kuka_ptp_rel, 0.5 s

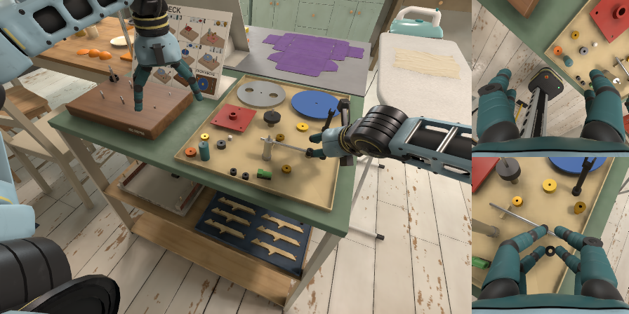R joints 103 16 -114 83 -105 41 -40, 623 31 75, 56 32 -77, 50 -87 0, 11, tips 19 -14 131, 19 13 131, -19 15 132, -19 -16 132. L joints 126 65 -108 90 -76 105 -20, 468 380 214, -1 0 -100, 71 -70 -1, 112, tips 19 66 131, 19 -66 131, -19 -66 131, -19 66 131. Torso joints 650. Base. Camera 126 38 492, 62 31 -72, 45 -89 0

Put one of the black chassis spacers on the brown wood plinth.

R: PTP_REL {A1 0.15, A2 0.09, A3 0.02, A4 0.51, A5 -0.30, A6 0.16, A7 0.50}
R: GRIP(11.9)
R: SET_middle({middle_x 0.0, middle_y -0.9, middle_z -0.4})
R: SET_ring({ring_x 0.0, ring_y 2.2, ring_z -0.2})
L: PTP_REL {A1 0.02, A2 0.05, A3 0.01, A4 0.06, A5 -0.01, A6 0.01, A7 0.02}
